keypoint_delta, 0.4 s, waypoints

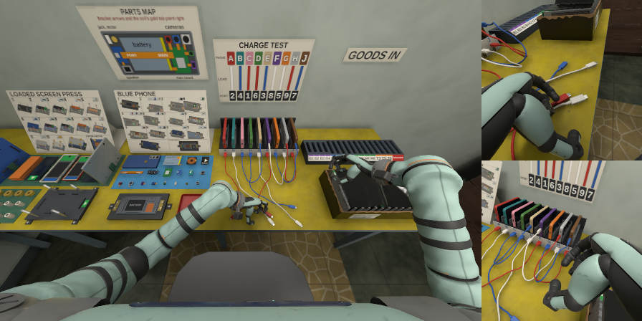R 284 425 281, -57 82 1, 3 0 100, 14, tips 14 21 91, 14 58 92, 5 37 62. L 71 612 203, 33 82 -47, -76 -7 -65, 32, tips 13 -8 93, 13 -69 93, 5 -36 62. Base. Head 0 49. Camera 1442, 0 79 62, 100 0 0

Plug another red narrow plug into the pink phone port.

R500500500500500495500500504t500500500i500500500m500501500 L483497516552504540509498525t501485497i502511499m499500500 B500500500
